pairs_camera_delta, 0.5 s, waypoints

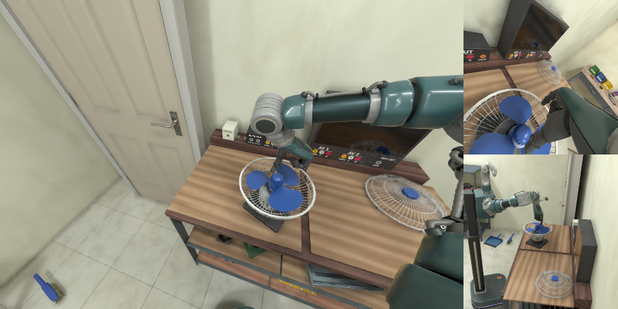R 181 40 494, 0 76 65, 99 -10 12, 55, tips 15 -2 125, 15 93 125, 6 44 74, -10 40 66, -22 39 60. Base. Camera 594, 0 -74 -67

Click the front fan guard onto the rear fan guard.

position x=+121 y=+6 z=+7 rotation rx=-6.4 ry=-12.1 rz=-14.0 grip=-15 thumb thumb_x=+0 thumb_y=+10 thumb_z=-1 index index_x=+1 index_y=-16 index_z=+0 middle middle_x=+0 middle_y=+0 middle_z=-1 ring ring_x=+0 ring_y=+0 ring_z=+0 little little_x=+1 little_y=+0 little_z=-1 | base forward=+0 left=+0 turn_left=+0.0
